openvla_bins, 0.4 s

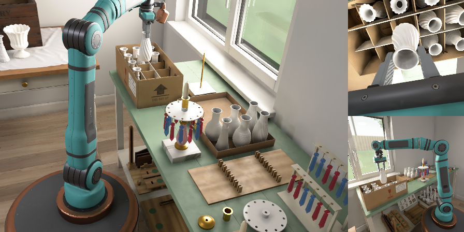R -143 -421 1821, -6 83 55, -36 -53 77, 41. Base. Camera 962, 6 -83 -55

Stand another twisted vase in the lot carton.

124 183 165 128 128 128 72 128 128 128
